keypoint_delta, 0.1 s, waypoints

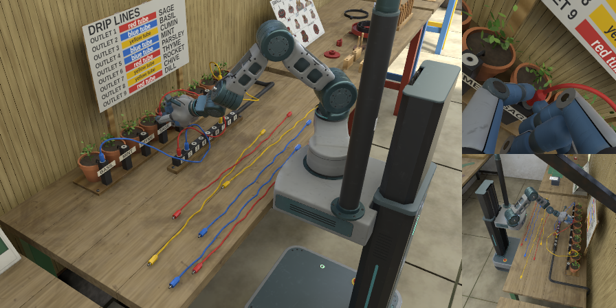R -249 793 1357, -75 45 48, 56 4 83, 3, tips 0 -21 158, -17 0 123, 0 2 148, 23 0 94. Base. Camera 916, -1 58 82, 100 1 0

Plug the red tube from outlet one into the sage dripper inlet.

R501500500502501502497501495t500517491i493500491m500487491r501500505 B500500500
